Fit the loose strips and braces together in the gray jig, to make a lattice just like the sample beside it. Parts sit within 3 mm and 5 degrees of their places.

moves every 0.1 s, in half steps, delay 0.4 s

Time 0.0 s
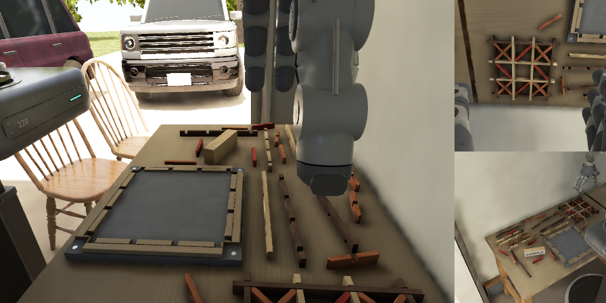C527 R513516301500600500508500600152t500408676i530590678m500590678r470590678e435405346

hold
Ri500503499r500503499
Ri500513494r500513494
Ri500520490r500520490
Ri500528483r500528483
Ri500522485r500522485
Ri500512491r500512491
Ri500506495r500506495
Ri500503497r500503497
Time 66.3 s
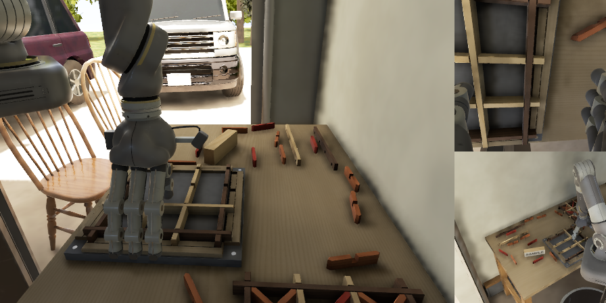C527 R465581351498599488493488401150t500412677i530586679m500585678r470585678e446422393

R573500583496472499500t500506500i500488500m500487500r500487500
R570500581496470499500t500507499i500488500m500487500r500487500
R572500581498470498500t500508499i500488500m500488500r500488500
R572500581498470498500t500509499i500488500m500487500r500488500
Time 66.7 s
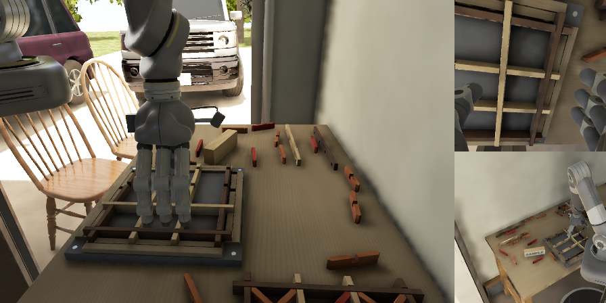C527 R474577361500599487507487401123t500424676i530571678m500570678r470570678e444421403

R572500581498470498500t500510500i500488500m500487500r500488500
R570500581498470498500t500510500i500488500m500488500r500488500
R572500581498470498500t500511500i500488500m500488500r500488500
R572500581498470498500t500511500i500488500m500488500r500488500
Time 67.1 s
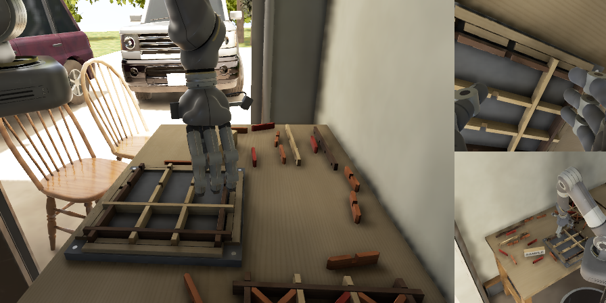C527 R491577380504599484529484406101t500432676i530557678m500555678r470556678e445424418

R572500581499472496500t500511500i500488500m500488500r500488500
R570500581499472496500t500512500i500488500m500488500r500488500
R570500581497470497500t500512500i500488500m500488500r500488500
R572500581497470497500t500512500i500488500m500488500r500488500
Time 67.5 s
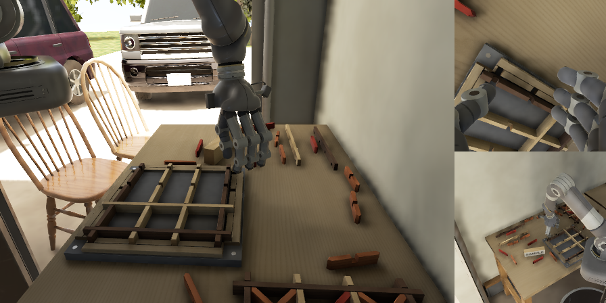C527 R507577398508598483550481415075t500442676i530542678m500541678r470541678e446429430

R572500581499470496500t500512500i500490500m500495500r500495500
R572500581499470496500t500512500i500495500m500495500r500495500
R572500579499470496500t500512500i500496500r500497500
R572500581499470496500t500512500r500497500
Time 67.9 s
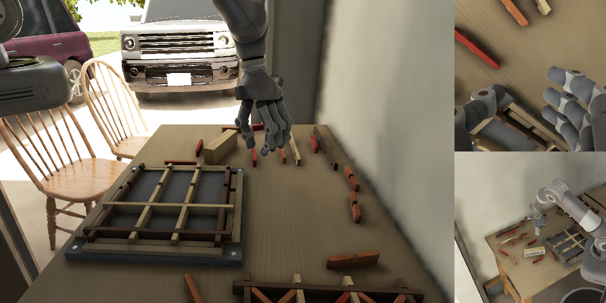C527 R521577414513598484565479427051t500454676i530530678m500528678r470529678e448435438

R572500581499470496500t500508500i500499500m500499500r500499500
R572500579499470496500t500502499i500498499m500498499r500497499
R572500579501470496500t500502500i500499500m500499500r500499500
R572500579501472494500
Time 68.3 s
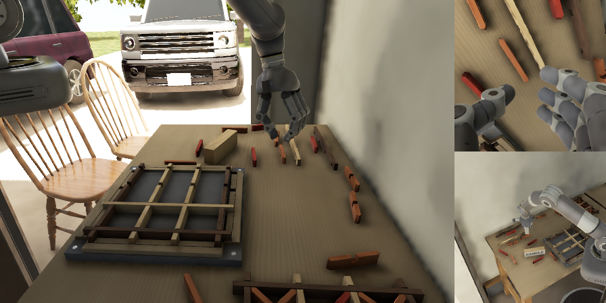C527 R540577434519597486582477447028t500469676i530521678m500520678r470521678e452443443

R572500579501470494500t500504500i500499500m500499500
R572500579501470496500t500502500i500501500m500501500
R567508574501472496500i500500499m500499500
R556522562501476496500t500502500i500499500r500498500
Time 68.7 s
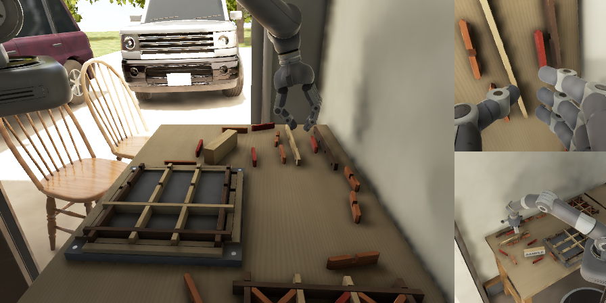C527 R556577453524597491591474467022t500474675i530519678m500519678r470519678e458454445

R540530543501484496500t500500501i500500501m500501500r500499500
R521530520502492498500t500503499i500499500m500499500
R507522505t500501500i500501500m500501500r500501500
R502510500
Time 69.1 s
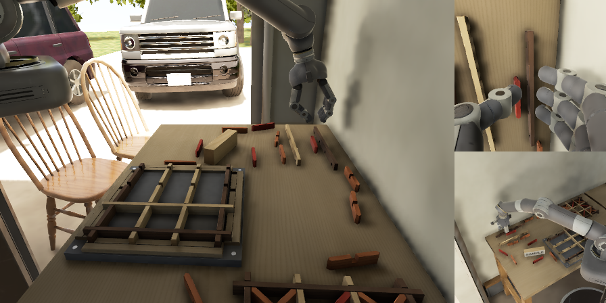C527 R571579470528596496595472488019t500476676i530519678m500519678r470519678e465470446

hold
hold
R500512490t500503500i500498500m500498500r500498500
R499526484t500502500i500499500m500499500r500499500
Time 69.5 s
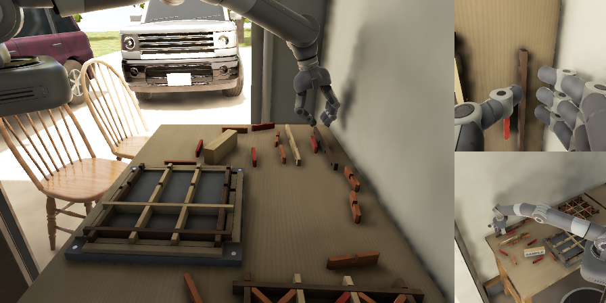C527 R575584474528596498596471493017t500478675i530518678m500519678r470518678e468482445

R499536486t500502500i500498500m500498500r500498500
R501538494t500502500
R500530498t500499500i500500501m500501500r500501500
R500518500t500503500i500499500m500499500r500499500
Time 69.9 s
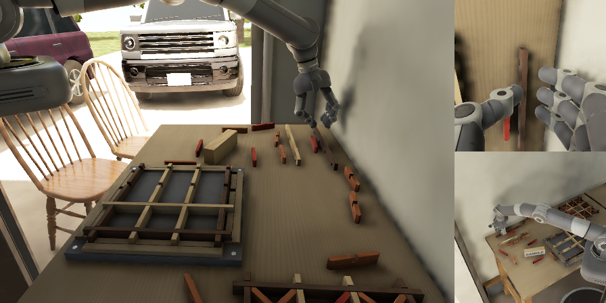C527 R575586473529596498595471493016t500479676i530519678m500519678r470518678e468482445

R500508502i500497500m500497500r500497500
Rt500504500i500494499m500496500r500495500
Rt500504500i500494500m500496500r500495500
Rt500501500i500495500m500496500r500495500
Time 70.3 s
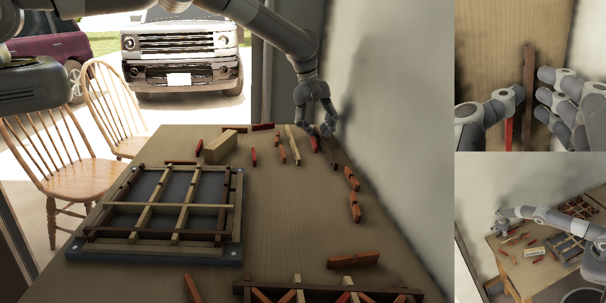C527 R575593471529596498595471493014t500480676i530518678m500518678r470518678e469486444

Rt500499500i500501500m500495500r500500499
Rt500502499i500498499m500500499r500499499
Rt500506498i500497499m500500499r500498499
Rt500510497i500495498m500498499r500496499
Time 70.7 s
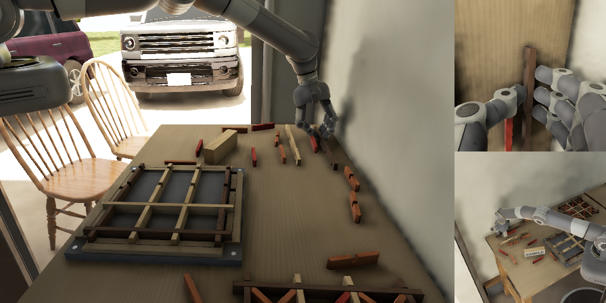C527 R575594472529596498595471493008t500483676i530514679m500514678r470514678e470487444

R500490500m500497499r500495499
R500472500t500508497
R492446493500504500500r500495498
R478418484500510500500
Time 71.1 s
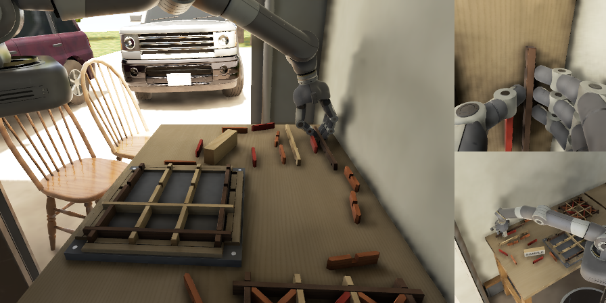C527 R575594472529596498595471493008t500483676i530513678m500514678r470513678e469487444

R459424470500522500500
R435458452500534502500
R421488443499542504500
R413496435499546504500
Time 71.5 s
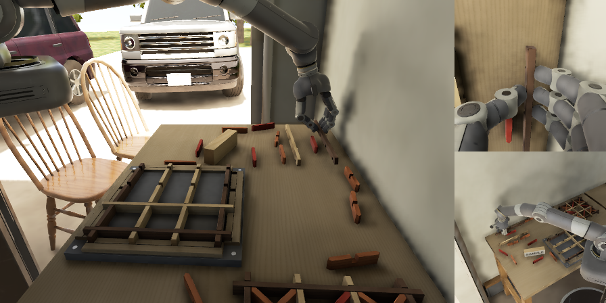C527 R574586471529596498595471491006t500484676i530513678m500513678r470513678e468481445

R408500432501550504500
R405500428501550504500
R405500428499550504500
R405500430499550504500
